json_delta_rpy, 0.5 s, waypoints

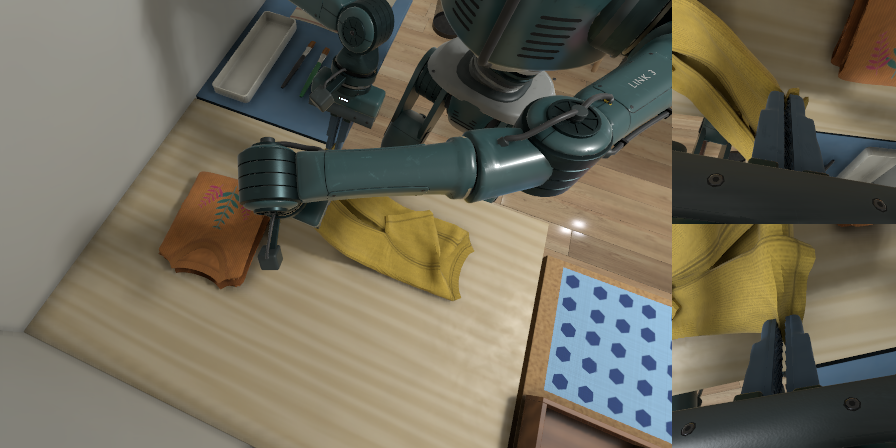R 359 -141 163, 30 -1 -95, 26 -96 9, 5. L 506 -107 178, -26 -16 -95, 27 -96 9, 3. Base. Camera 659 84 684, -31 -22 -93, -61 79 1

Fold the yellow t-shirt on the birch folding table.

{"right": {"position": {"x": 3.1, "y": -2.9, "z": 36.4}, "rotation": {"roll": -2.5, "pitch": -0.4, "yaw": 0.0}, "grip": 0.00}, "left": {"position": {"x": 2.8, "y": -0.6, "z": 37.5}, "rotation": {"roll": -2.3, "pitch": -0.3, "yaw": 0.0}, "grip": 0.05}, "base": {"forward": 0.1, "left": 0.1, "turn_left": 0.0}}
